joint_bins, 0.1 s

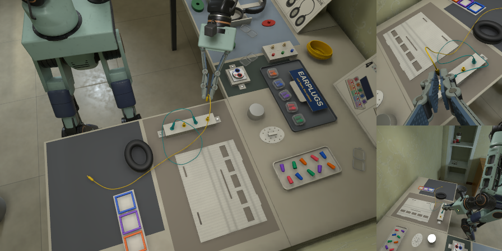R joints -58 40 21 102 -65 69 137, 352 409 940, 65 -26 -71, -35 -94 2, 6. Torso joints 351. Base. Camera 762 240 1561, -45 13 -88, 22 98 3

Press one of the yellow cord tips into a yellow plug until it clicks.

125 136 125 125 124 126 134 7 128 128 128 128
